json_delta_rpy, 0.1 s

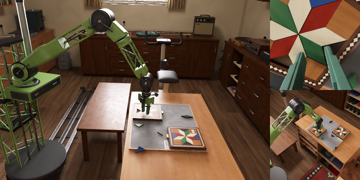R 923 109 37, 0 0 -100, 85 -52 0, 34. Base. Camera 1243 -1199 831, -27 87 -42, 95 30 2

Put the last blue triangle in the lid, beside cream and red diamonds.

{"arm": {"position": {"x": 2.9, "y": -14.4, "z": 4.4}, "rotation": {"roll": 0.0, "pitch": -0.1, "yaw": -1.3}, "grip": 0.38}}
